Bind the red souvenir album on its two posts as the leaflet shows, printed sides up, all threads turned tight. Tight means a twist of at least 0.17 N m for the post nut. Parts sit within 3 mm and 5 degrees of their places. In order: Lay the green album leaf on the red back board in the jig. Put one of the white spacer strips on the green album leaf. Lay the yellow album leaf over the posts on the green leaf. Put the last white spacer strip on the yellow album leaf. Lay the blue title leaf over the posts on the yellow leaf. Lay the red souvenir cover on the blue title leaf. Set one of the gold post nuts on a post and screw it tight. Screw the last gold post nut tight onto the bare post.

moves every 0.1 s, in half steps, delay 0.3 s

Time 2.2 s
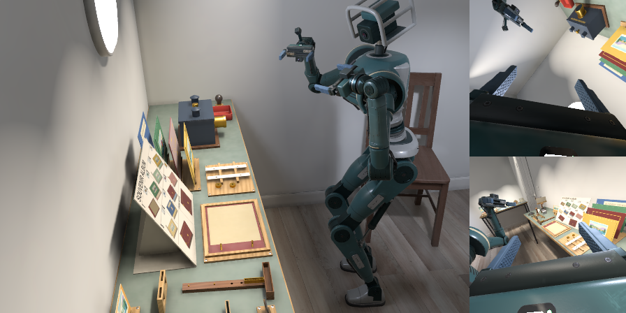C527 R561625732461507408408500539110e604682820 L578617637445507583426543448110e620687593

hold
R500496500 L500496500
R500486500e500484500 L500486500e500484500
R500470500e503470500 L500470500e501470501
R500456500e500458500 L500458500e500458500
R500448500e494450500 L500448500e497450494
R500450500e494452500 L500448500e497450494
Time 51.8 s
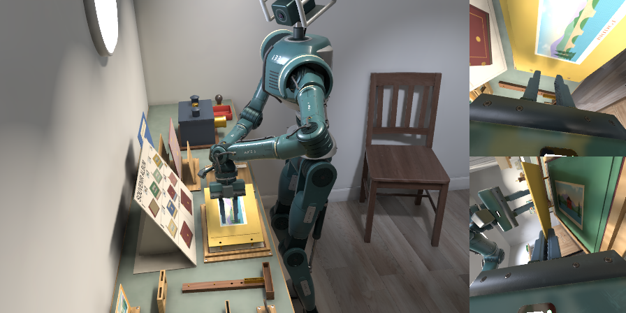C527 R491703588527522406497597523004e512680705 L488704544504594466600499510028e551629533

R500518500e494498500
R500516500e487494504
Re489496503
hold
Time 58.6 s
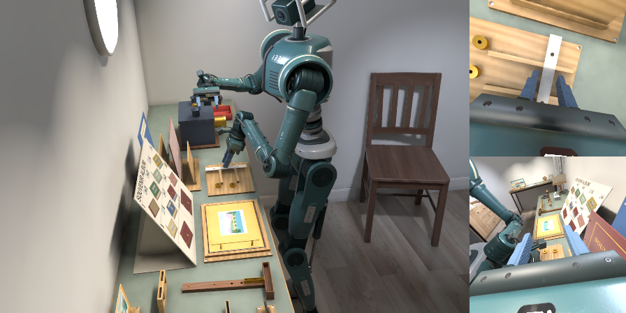C527 R469656676510518402400500490060e521665774 L481718667458591496491500600034e531686601

hold
hold
L499500499500500500466
hold
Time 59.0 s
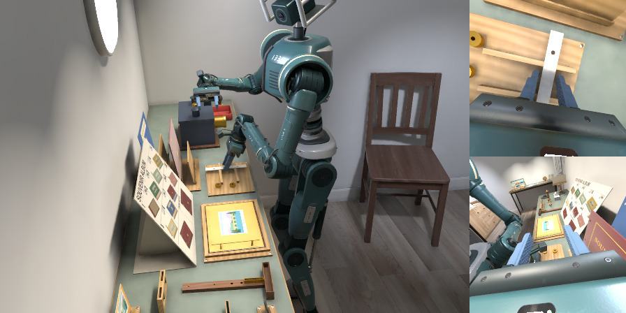C527 R469656676510518402400500490060e520665774 L481720667458591496491500600034e532686601

hold
hold
hold
hold
hold
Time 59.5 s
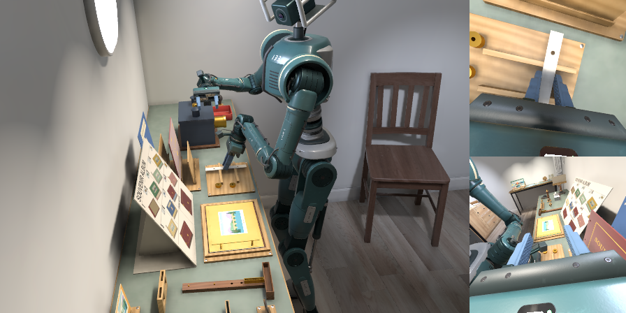C527 R469656676510518402400500490060e520665774 L481720667458591496491500600023e532686601

hold
L500498500
L500494500
L500486500
L500476497
L500468486
L499464467
L497470442e498492452
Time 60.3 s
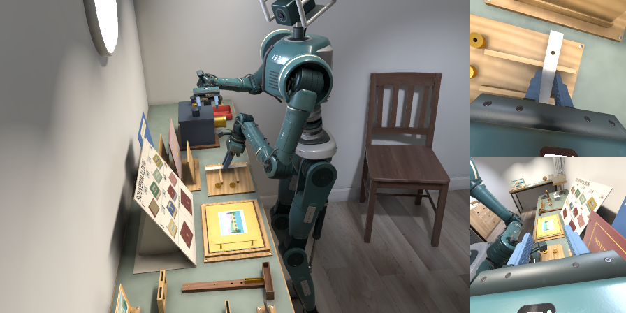C527 R469656676510518402400500490060e521665774 L481719667458591496491500600023e531686601

L496480418e507488427
L495488402e517484411
L496492395e526478406
L495492391e532470403
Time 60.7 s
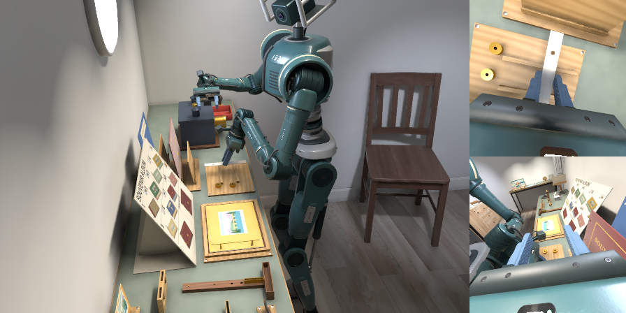C527 R469656676510517402400500490060e521665774 L481712660458591496491500600023e531685595

L495492391e536460404
L494494392e537452406
L494494392e540444409
L494494392e543436412
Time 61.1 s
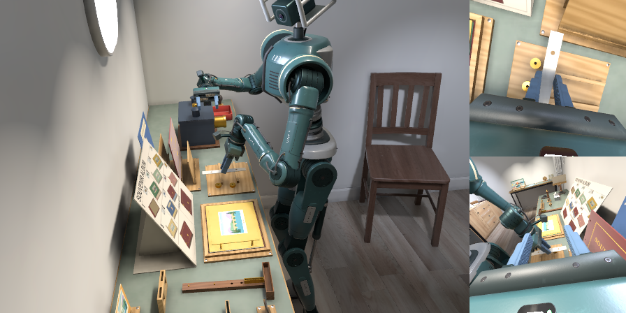C527 R469656676510518402400500490060e520665774 L480710638458591496491500600023e536680575

L496494392e544426416
L499496392e545418420
L505498393e545408426
L511500393
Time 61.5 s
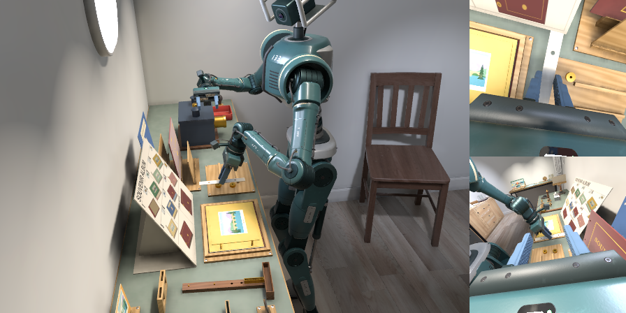C527 R469656676510518402400500490060e521665774 L478708614458591496491500600023e545668555

L515500394
L518500394
L518502394
L518502391
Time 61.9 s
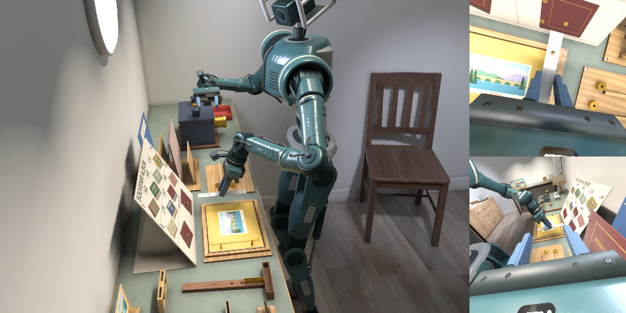C527 R469656676510518402400500490060e520665774 L479708591458591496491500600023e554649540

L519502393
L517502400
L514502411
L511500431
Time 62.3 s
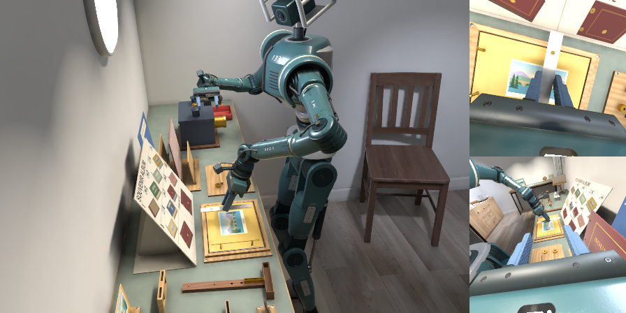C527 R469656676510518402400500490060e520665774 L483708568458591496490500600023e560622531

L508500453
L505500476
L502502490
hold
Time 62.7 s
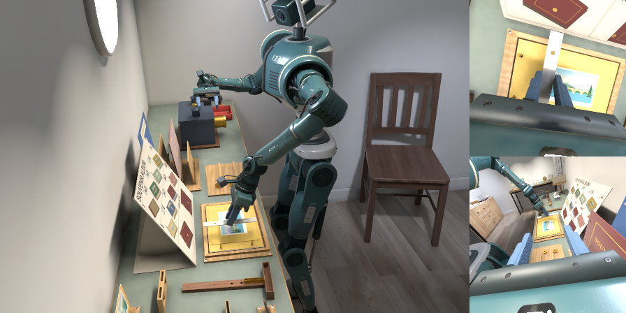C527 R469656676510518402400500490060e520665774 L487708549458591496491500600023e558604532

hold
hold
L503502494
L505506485
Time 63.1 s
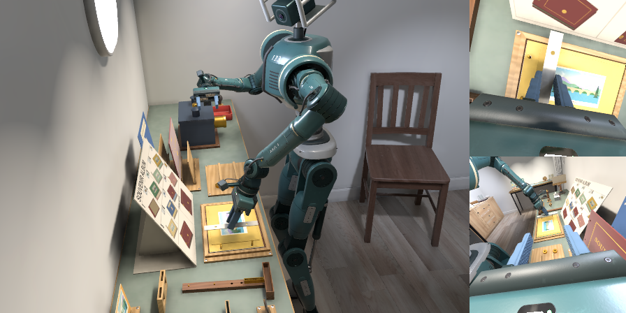C527 R469656676510518402400500490060e520665774 L487708546458591496491500600023e558602532

L509512472
L513518462
L513520459
L512518463
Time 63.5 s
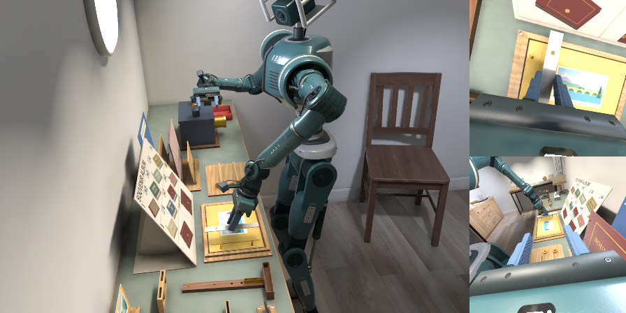C527 R469656676510518402400500490060e520665774 L488709543458591496491500600023e558602532

L509514475
L506512486
L503514494
L500518500501498499500
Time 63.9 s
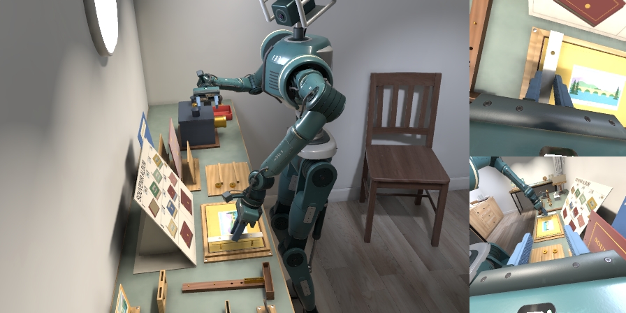C527 R469656676510518402400500490060e520665774 L491713535458591496491500600023e557602532

L499520499
L499520499
L500516500
L500510500
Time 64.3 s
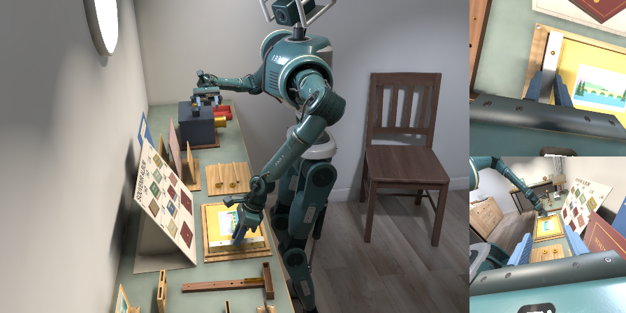C527 R469656676510518402400500490060e520665774 L491717534459591496490500599023e557604531

hold
hold
hold
L500500500500500500517
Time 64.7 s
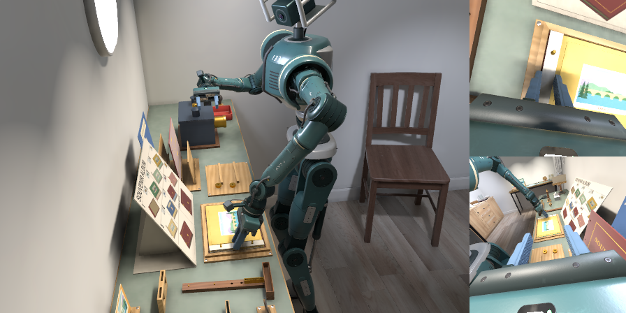C527 R469656676510518402400500490060e520665774 L491720534459591496490500599023e558609531

hold
hold
hold
hold
hold
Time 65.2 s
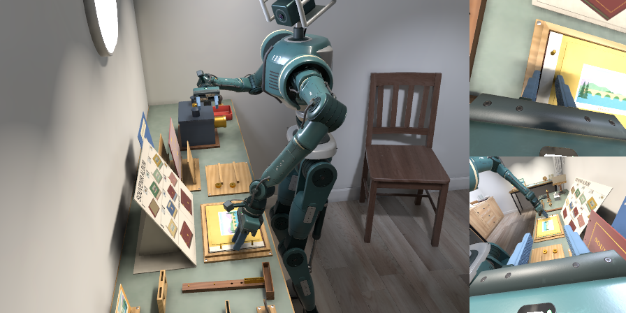C527 R469656676510518402400500490060e520665774 L491720534459591496490500599034e558609531

hold
Re500498500 Le508506500
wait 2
Re501500501 Le508508500
hold
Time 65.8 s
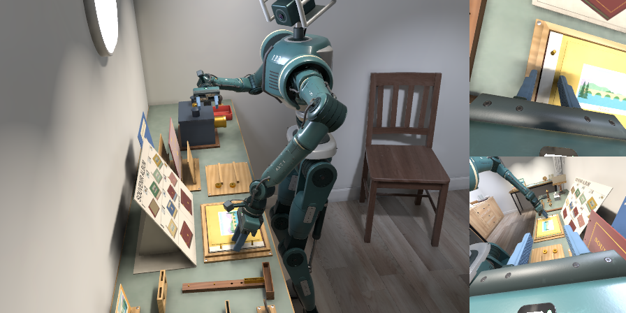C527 R469656676510518402400500490060e520665774 L491720534459591496490500599040e559609531

hold
L501498499
L499492499
L499482501500502500500e508486500
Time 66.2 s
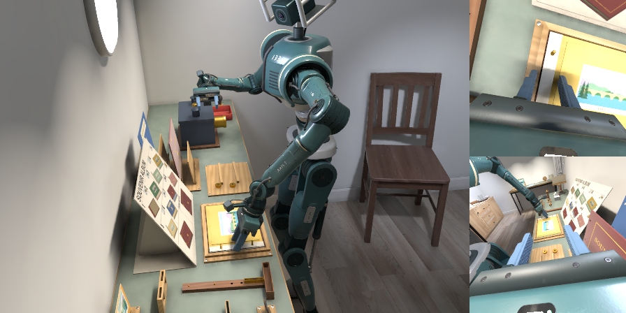C527 R469656676509518402400500490060e520665774 L491719534459591496490500599040e560610531

L498468507
L493452518499506501500
L488444534499512501500
L478436552499520501500
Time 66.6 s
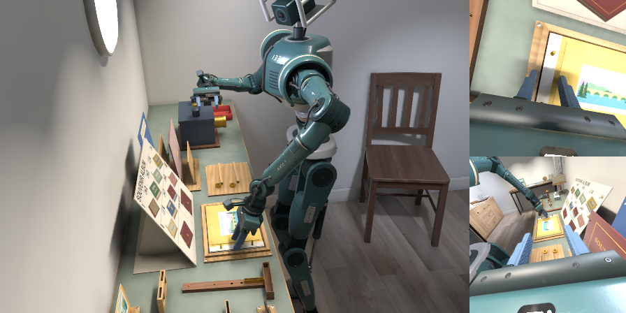C527 R469656676510518402400500490060e521664774 L491718534459591496490500600040e561609531

L472438572500526503500
L467442584499530504500
L466444591499532504500
L464444593499532504500
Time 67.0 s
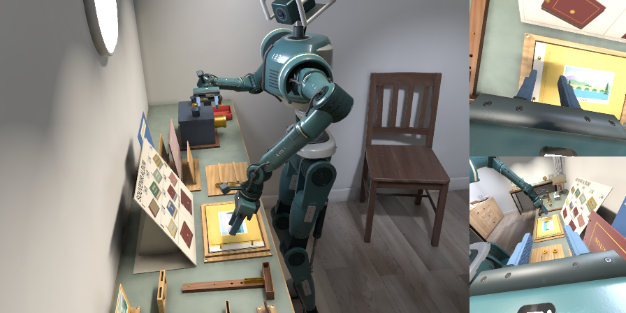C527 R469656676510518402400500490060e521664774 L488706541458591499499501600040e562601532

L464444593499532504500
L464444590500532506500
L464444590500534506500
L464444590499534504500
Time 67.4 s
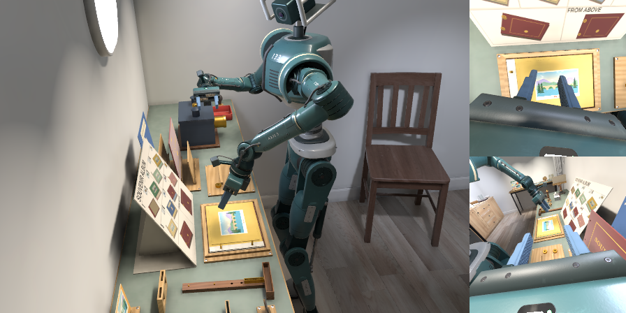C527 R469656676510518402400500490060e521664774 L481694560456589508522502598040e562601532

L464444590499532504500e466608502
L467444590499532504500
L467446590499532504500
L463444588499532504500
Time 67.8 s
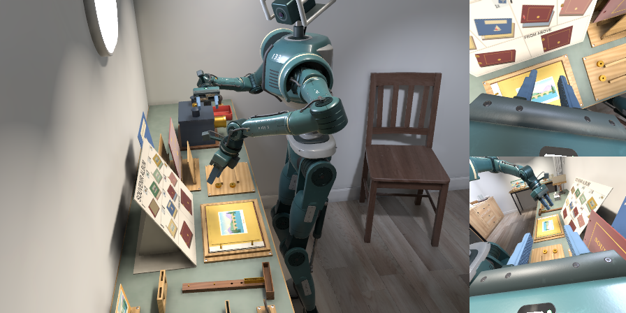C527 R469656676510518402400500490060e521664774 L473681580456588518545504589040e559613531

L462448587499532504500
L456452584499532504500
L446462577499530504500
L432472568499530504500
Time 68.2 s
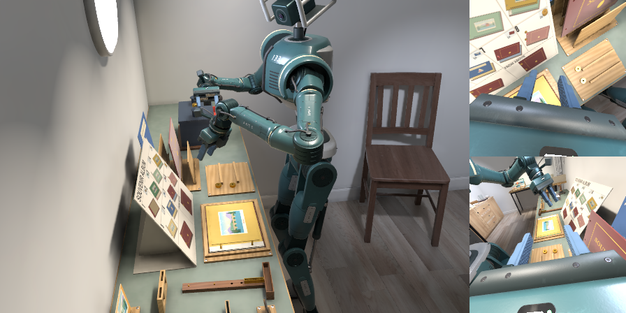C527 R469655676510518402400500490060e520665774 L466669599459587527564507576040e544637536

L418482562499530504500
L410488556500528506500
L407492553500528506500
L404494551500528506500
